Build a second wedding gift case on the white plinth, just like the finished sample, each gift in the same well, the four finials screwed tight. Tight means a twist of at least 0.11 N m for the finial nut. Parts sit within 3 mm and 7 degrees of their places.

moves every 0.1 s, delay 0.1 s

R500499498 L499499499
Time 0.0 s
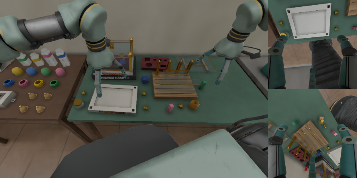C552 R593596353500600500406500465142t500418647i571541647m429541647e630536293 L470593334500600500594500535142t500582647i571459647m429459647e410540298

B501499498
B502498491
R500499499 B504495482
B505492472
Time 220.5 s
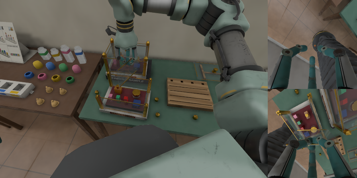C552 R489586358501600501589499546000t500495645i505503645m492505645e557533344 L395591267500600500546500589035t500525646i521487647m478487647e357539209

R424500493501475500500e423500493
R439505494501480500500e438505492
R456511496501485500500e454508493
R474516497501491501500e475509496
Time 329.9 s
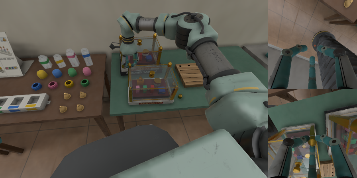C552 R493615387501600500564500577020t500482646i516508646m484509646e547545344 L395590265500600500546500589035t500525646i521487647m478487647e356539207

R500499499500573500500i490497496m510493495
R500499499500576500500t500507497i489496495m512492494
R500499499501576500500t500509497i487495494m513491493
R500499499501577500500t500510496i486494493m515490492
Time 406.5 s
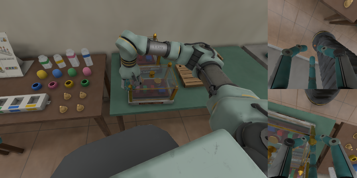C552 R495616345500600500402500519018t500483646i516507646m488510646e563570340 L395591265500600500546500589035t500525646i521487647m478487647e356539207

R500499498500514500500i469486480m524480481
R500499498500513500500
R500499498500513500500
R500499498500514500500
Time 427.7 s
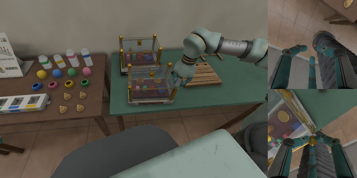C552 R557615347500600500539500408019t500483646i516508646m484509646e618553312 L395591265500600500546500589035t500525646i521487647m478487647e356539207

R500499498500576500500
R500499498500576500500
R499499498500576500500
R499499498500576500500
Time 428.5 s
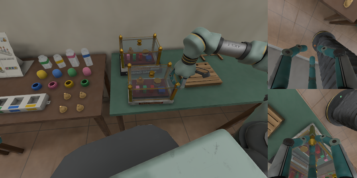C552 R557614347500600500406500467019t500483646i515508645m484509646e618556312 L395590265500600500546500589035t500525646i521487647m478487647e356539207

R500499499500570500500
R500499499500562500500
R500499499500549500500
R500499499500536500500
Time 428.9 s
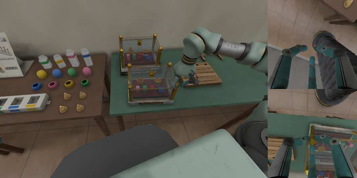C552 R557615347500600500409500541019t500483646i515508645m484509646e617558312 L395590265500600500546500589035t500525646i521487647m478487647e356539207

R500499499500522500500t500507497i490498496m508496496
hold
hold
R500499499
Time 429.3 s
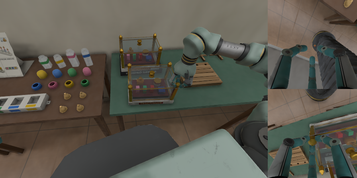C552 R557615347500600500426501568020t500483646i515509646m483509646e617558312 L395591265500600500546500589035t500525646i521487647m478487647e356539207

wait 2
Rt500503499i495498498m505498498
Rt500501500i500499500m501500500
Rt500498500i501501500m499501500
Rt500497500i502502500m498501500
Rt500496500i503502500m497502500
hold
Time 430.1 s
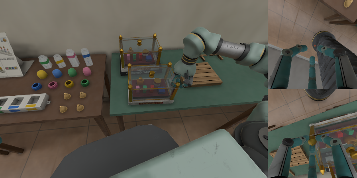C552 R557614347500600500427500568024t500480646i517510646m482510646e617558312 L395591265500600500546500589035t500525646i521487647m478487647e356539207

Ri503501500
Rt500498500i502501500
R500499499501496500500i502501500
R500499499501489500500t500498500
R500498499500477500500
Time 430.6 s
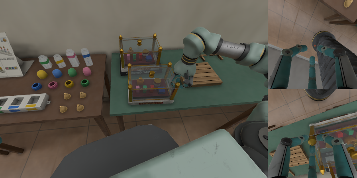C552 R557614347500600500427500568031t500477646i520511646m479511646e617559312 L395591265500600500546500589035t500525646i521487647m478487647e356539207

R501499499500463500500m499501500
R501499499500449500500
R501499499500436500500
R500499499500426500500
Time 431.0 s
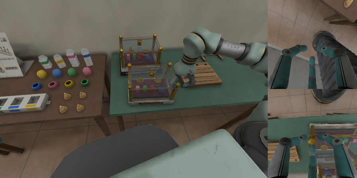C552 R557614347500600500409500541032t500476646i521512646m479512646e618558312 L395591265500600500546500589035t500525646i521487647m478487647e356539207

R500499500500421500500
R500499500500419500500
R500499499500418500500e500491501
R500499499500418500500
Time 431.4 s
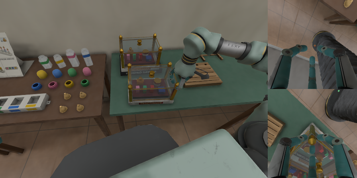C552 R557614347500600500407500462033t500476646i521512646m479512646e618556312 L395591265500600500546500589035t500525646i521487647m478487647e356539207

R500499499500418500500
R500500499500418500500
R500500499500418500500
R500499499500418500500
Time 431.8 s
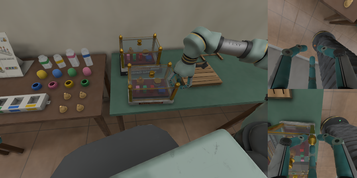C552 R557614347500600500470500405033t500476646i521512646m478512646e618554312 L395590265500600500546500589035t500525646i521487647m478487647e356539207

R500499499500418500500
R500499499500418500500
R500499499500418500500e499492501 Le500499500
R500499499500418500500
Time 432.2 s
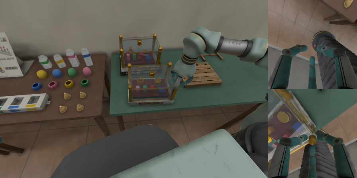C552 R557614347500600500554500416033t500476646i521512646m478512646e618552312 L395590265500600500546500589035t500525646i521487647m478487647e356539207

R500499499500418500500
R500499499500418500500
R500499499500418500500
R501500499500418500500
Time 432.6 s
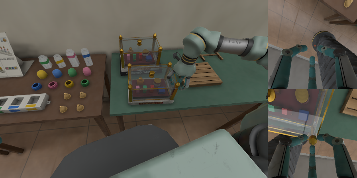C552 R557614347500600500599500488033t500476646i521512646m478512646e617550313 L395591265500600500546500589035t500525646i521487647m478487647e356539207

R501500499500418500500
R501500499500421500500
R501499499500428500500e499493500
R500499499500441500500t500504500i496498500m504498500
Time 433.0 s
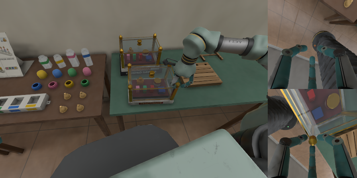C552 R557614347500600500573500569033t500476646i521512646m478512646e617549313 L395591265500600500546500589035t500525646i521487647m478487647e356539207

R500500499500455500500
R500500498500469500500m504498500
Rt500504500i496498500m504497500
R501500499500496500500t500504500i496498500m504497500
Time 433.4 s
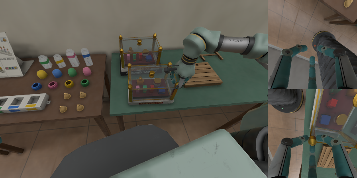C552 R557614347500600500525499597026t500479646i518510646m482511647e617547313 L395590265500600500546500589035t500525646i521487647m478487647e356539207

R500500499500508500500m500500499
R500500499500521500500t500501499i497499498m504498498
R500500499500534500500t500505497i492496495m509495495
R501500499500547500500t500507497i490495495m512493495
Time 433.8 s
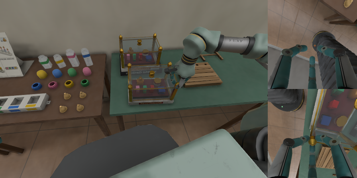C552 R557614347500600500527499596022t500482646i516509647m482510647e617547313 L395590265500600500546500589035t500525646i521487647m478487647e356539207

R501499499500560500500
R500499499500568500500i490496496m510493495
R500499499500573500500t500506497i489496495m510492495
R500499499500575500500t500507497i487496494m511491494e500504500
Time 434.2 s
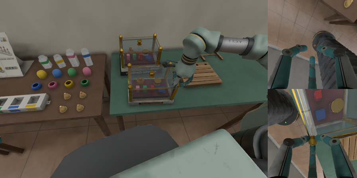C552 R557614347500600500575500567020t500483646i516508646m484510646e617549313 L395590265500600500546500589035t500525646i521487647m478487647e356539207

R500499499500576500500t500508496i485495493m513490493
R500499499501576500500t500509495m513490492
R500499498501576500500t500509496
R500499498501576500500
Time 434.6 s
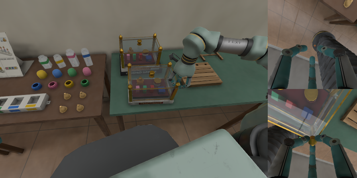C552 R557615347500600500600500492019t500483645i516508646m484510646e617550313 L395590265500600500546500589035t500525646i521487647m478487647e356539207

R500499498500576501500e501504499
R500499498500576501500
R500499498500577500500
R500499498500577500500
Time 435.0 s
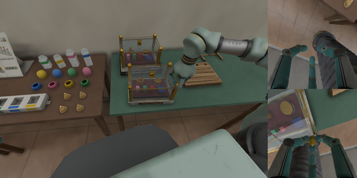C552 R557615347500600500563500422019t500483646i516508646m484509646e618552312 L395590265500600500546500589035t500525646i521487647m478487647e356539207

R500499498500576500500
R499499498500576500500
R499499498500576500500
R499499499500576500500e498503502
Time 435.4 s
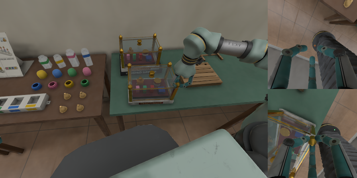C552 R557615347500600500486500401019t500483646i515508646m484509646e618554312 L395590265500600500546500589035t500525646i521487647m478487647e356539207

R499499499500576500500t500510495i485496493
R499499499500576500500
R499499499500576500500
R500499499500576500500
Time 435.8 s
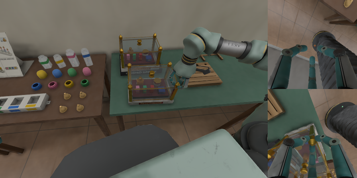C552 R557615347500600500418500442019t500483646i515508646m484509646e618555312 L395590265500600500546500589035t500525646i521487647m478487647e356539207

R500499499501576500500
R500499499501573500500
R499499499501566500500
R500499499500555500500
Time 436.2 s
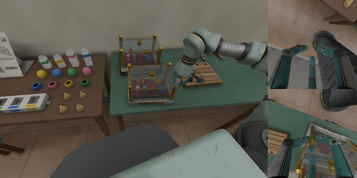C552 R557615347500600500402500519019t500483645i515508646m484509646e617557312 L395590265500600500546500589035t500525646i521487647m478487647e356539207

R500499499500542500500
R500499499500529500500t500508496i488498494m511492494
Rt500506497i490499496m509493495
hold
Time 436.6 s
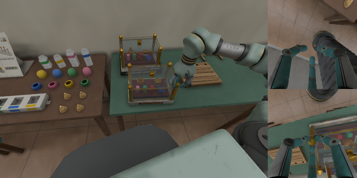C552 R557615347501600500424500565019t500483645i515508646m483509646e617559312 L395590265500600500546500589035t500525646i521487647m478487647e356539207

Ri491498496
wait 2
Rt500505498i494498497m508496496
Rt500502499i498499499m503498499
Rt500499500i501500500m499500500
Rt500498500i502501500m498501500
Rt500497500i503502500m497502500
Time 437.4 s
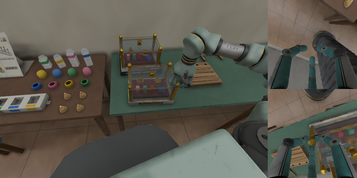C552 R557615347501600500429500570022t500482646i515509646m481509647e617559312 L395590265500600500546500589035t500525646i521487647m478487647e356539207

Rt500497500
Ri503502500
Rt500497500i503501500m499501500
R500499499500499500500t500498501i503501501m500501500
R500499499500494500500t500498501m500501500e501495500
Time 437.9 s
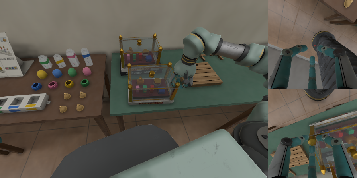C552 R557615347501600500429500570029t500478646i519511646m479511646e617559312 L395590265500600500546500589035t500525646i521487647m478487647e356539207

R500498499500485500500m500501500
R501498500500472500500t500499500
R501499499500460500500
R501499499500446500500
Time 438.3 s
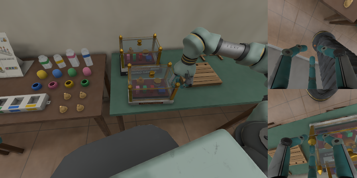C552 R557615347501600500420500560032t500476647i521512647m479512646e617558312 L395591265500600500546500589035t500525646i521487647m478487647e356539207

R500499499500436500500
R500499499500429500500
R500500499500426500500
R500500499500424500500
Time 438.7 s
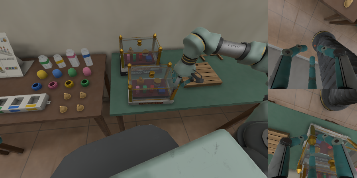C552 R557614347500600500400500503032t500476646i521512647m479512647e618557312 L395591265500600500546500589035t500525646i521487647m478487647e356539207

R500499499500424500500
R500499500500424500500
R500499500500424500500
R500499500500424500500
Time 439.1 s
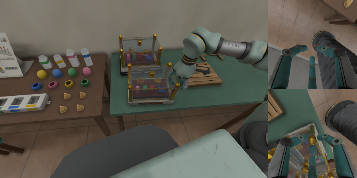C552 R557615347500600501429500429032t500476646i521512647m479512647e618555312 L395591265500600500546500589035t500525646i521487647m478487647e356539207

R500499499500424500500e500492501
R500499499500424500500
R500499499500424500500
R500500499500424500500
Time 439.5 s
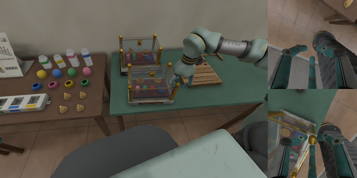C552 R557615347500600500503500400032t500476646i521512647m479512647e618553312 L395591265500600500546500589035t500525646i521487647m478487647e356539207

R500500499500424500500
R500500498500424500500
R500499499500424500500
R500499499500424500500
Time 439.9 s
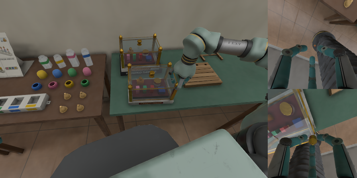C552 R557615347500600500575500434032t500476646i521512647m479512647e617552312 L395591265500600500546500589035t500525646i521487647m478487647e356539207

R500499499500424500500e499492501 Le500500500
R501499499500424500500
R501499499500424500500
R501499499500424500500
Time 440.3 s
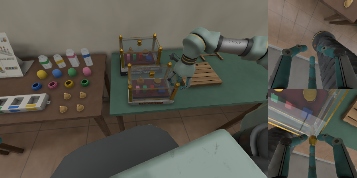C552 R557615347500600500600500509032t500476646i521512647m479512647e617550313 L395591265500600500546500589035t500525646i521487647m478487647e356539207

R501499499500425500500
R500499499500430500500
R500500499500438500500t500504500i496498500m504498500
R500500499500452500500t500505500
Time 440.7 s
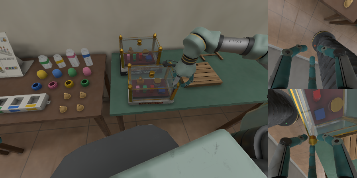C552 R557614347500600500563500578032t500476646i521512647m479512647e617548313 L395590265500600500546500589035t500525646i521487647m478487647e356539207

R500501499500465500500i495497500m504498500
R500500499500478500500t500505500i495497500m504498500
R500499499500490500500t500503500i498499500m501500500
R501499499500502500500t500503499i496498498m505497498
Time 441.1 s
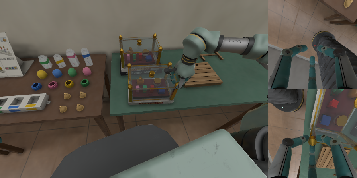C552 R557615347500600500523500597023t500481646i516510647m482510647e617548313 L395590265500600500546500589035t500525646i521487647m478487647e356539207

R501499499500514500500t500506497i491495495m510495495
R501500499500528500500t500507496i490494494m512494494
R500499499500541500500t500506497
R500499499500554500500m510494495e500501500
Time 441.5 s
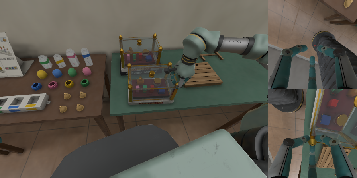C552 R557615347500600500531500595020t500483646i515508646m484510646e617548313 L395590265500600500546500589035t500525646i521487647m478487647e356539207

R500499499500564500500m509494495
R500499499500571500500i490496495
R500499499500574500500t500507497i489495495m511493495
R500499499500576500500t500508496i487494493m512492493
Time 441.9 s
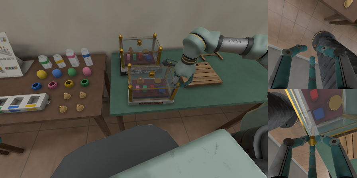C552 R557615347500600500581500559020t500483646i515508646m484510646e617549313 L395590265500600500546500589035t500525646i521487647m478487647e356539207

R500499499500576500500t500509496i486493493m513491493
R500499498501576500500
R500499498501576500500
R500499498500576500500e501502500
